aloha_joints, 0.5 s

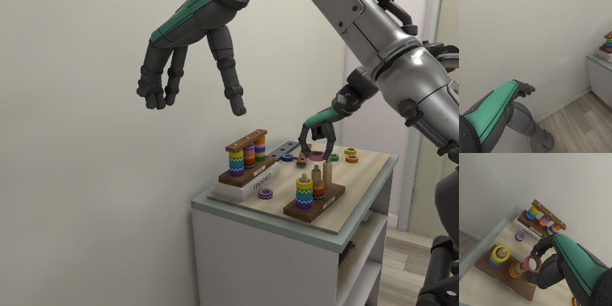R joints 87 48 -90 128 45 -84 85, 445 -92 159, 1 0 -100, 100 -5 1, 34, tips 15 21 124, 23 69 125, 6 70 125, -10 41 57, -22 41 52. L joints 13 87 34 108 89 -95 16, 406 437 421, 0 0 -100, -100 0 0, 96, tips 15 12 123, 21 -106 124, 4 -106 125, -13 -107 122, -28 -104 102. Torso joints 276. Base. Camera 105 811 532, 53 -77 -36, -83 -55 -5
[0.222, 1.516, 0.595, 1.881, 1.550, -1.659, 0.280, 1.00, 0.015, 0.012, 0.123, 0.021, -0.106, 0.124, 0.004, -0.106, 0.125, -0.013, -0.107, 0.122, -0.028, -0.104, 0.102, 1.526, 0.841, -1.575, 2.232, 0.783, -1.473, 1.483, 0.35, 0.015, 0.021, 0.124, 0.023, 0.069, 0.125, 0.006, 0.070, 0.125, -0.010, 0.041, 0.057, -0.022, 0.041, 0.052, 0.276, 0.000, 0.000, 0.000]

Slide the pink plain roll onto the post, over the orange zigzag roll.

[0.222, 1.517, 0.594, 1.879, 1.551, -1.658, 0.279, 1.00, 0.015, 0.012, 0.123, 0.021, -0.106, 0.124, 0.004, -0.106, 0.125, -0.013, -0.107, 0.122, -0.028, -0.104, 0.102, 1.510, 0.822, -1.594, 2.222, 0.755, -1.467, 1.502, 0.20, 0.015, 0.042, 0.119, 0.022, 0.059, 0.123, 0.005, 0.059, 0.122, -0.010, 0.043, 0.055, -0.022, 0.042, 0.051, 0.276, 0.000, 0.000, 0.000]
